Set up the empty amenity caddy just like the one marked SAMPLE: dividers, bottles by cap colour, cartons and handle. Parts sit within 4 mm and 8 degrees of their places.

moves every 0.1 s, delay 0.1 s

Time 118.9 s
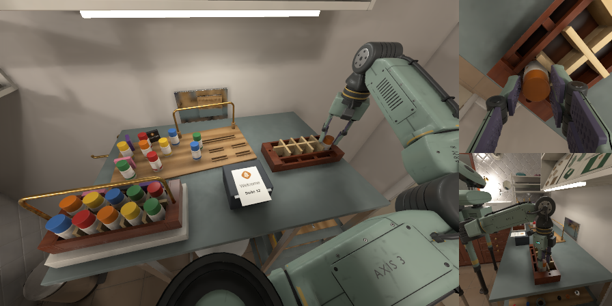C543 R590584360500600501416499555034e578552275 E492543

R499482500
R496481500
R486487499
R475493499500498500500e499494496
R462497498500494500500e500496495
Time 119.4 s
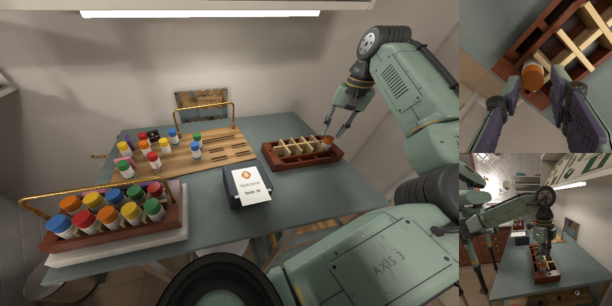C543 R585576360500600501416499554034e577548275 E492543

R454500497500490500505e501499496
R450501497500487500500e500500499
R447500497500486500500e499499503
R446500497499486500500e497499507
R446500497499487501500e496498509
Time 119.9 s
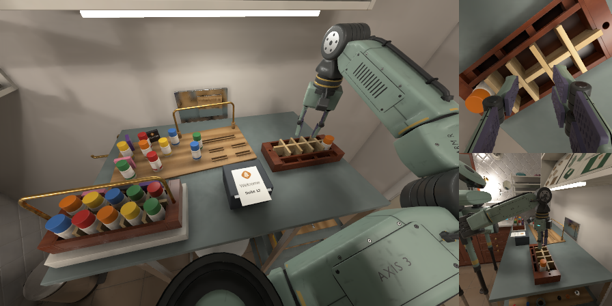C543 R560576358501600501407500536039e576547276 E492543

R446500497500488501500e494497512
R447499497500488501500e493497514
R447499497499488501500e491497517
R447500497499488501500e490496518
R447500497500488501500
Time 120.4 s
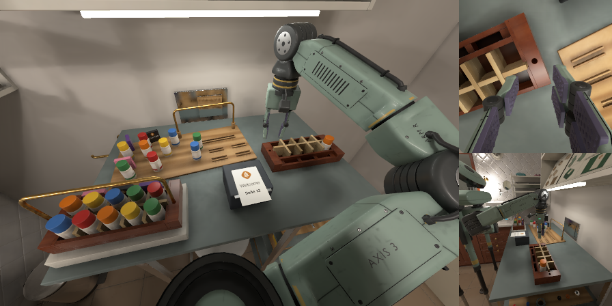C543 R531576356500600500401500513039e572545284 E492543

R447500497500489500500
R447500497500488500500e484495523
R448501497500488501500e482494523
R447501497500487501500e480495525
R448501497500487500500e477496527
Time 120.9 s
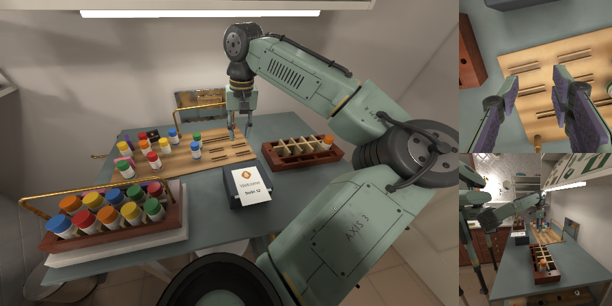C543 R502576355500600500400500491039e563542297 E492543

R448500497500487500500e474496527
R448500497500487501500e472496526
R453500497500489501500e473496523
R460501497500493501500e476496519
R474503498500497501500e484498512
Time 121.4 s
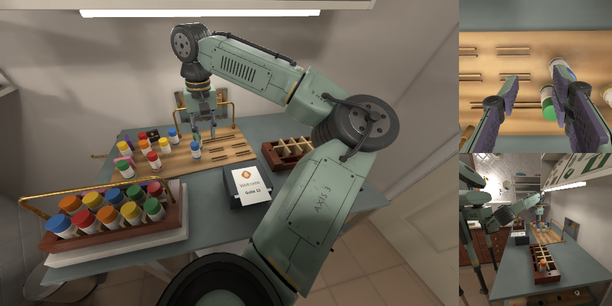C543 R475576353500600500405501469039e548539310 E492543

R486505499
R494504500
hold
hold
hold
